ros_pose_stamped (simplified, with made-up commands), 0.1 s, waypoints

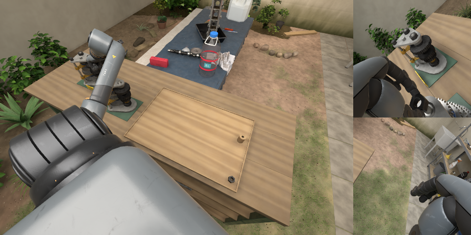R 486 -380 331, 0 0 -100, 100 0 0, 96, tips 17 -13 122, 29 106 123, 6 107 125, -18 107 121. L 322 754 233, -1 1 -100, 14 -99 -1, 11, tips 17 -26 124, 25 -62 125, 6 -45 64, -14 -43 57. Base. Head 43 54. Camera 104 50 721, 43 40 -81, 68 -73 0
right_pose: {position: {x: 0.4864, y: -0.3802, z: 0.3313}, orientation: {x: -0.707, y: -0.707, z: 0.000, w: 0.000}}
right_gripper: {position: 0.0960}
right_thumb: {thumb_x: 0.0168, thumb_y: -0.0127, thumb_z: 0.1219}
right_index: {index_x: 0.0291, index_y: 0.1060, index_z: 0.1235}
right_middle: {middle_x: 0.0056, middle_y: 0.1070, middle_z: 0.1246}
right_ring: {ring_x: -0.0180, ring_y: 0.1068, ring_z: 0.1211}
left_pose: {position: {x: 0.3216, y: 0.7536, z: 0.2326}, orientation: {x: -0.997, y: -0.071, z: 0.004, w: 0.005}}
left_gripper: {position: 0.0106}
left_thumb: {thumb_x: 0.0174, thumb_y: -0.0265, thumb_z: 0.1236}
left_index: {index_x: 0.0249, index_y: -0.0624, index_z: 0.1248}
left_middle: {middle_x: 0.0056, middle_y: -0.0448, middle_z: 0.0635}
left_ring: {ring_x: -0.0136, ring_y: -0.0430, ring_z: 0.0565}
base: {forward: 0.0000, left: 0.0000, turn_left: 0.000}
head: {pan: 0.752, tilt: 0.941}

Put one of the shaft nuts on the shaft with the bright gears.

right_pose: {position: {x: 0.4861, y: -0.3808, z: 0.3313}, orientation: {x: -0.707, y: -0.707, z: 0.000, w: 0.000}}
left_pose: {position: {x: 0.3206, y: 0.7533, z: 0.2126}, orientation: {x: -0.998, y: -0.068, z: 0.003, w: 0.006}}
left_gripper: {position: 0.0000}
left_thumb: {thumb_x: 0.0213, thumb_y: -0.0437, thumb_z: 0.1186}
left_index: {index_x: 0.0239, index_y: -0.0461, index_z: 0.1189}
left_middle: {middle_x: 0.0056, middle_y: -0.0449, middle_z: 0.0635}
left_ring: {ring_x: -0.0135, ring_y: -0.0431, ring_z: 0.0566}
base: {forward: 0.0000, left: 0.0000, turn_left: 0.001}
head: {pan: 0.746, tilt: 0.941}
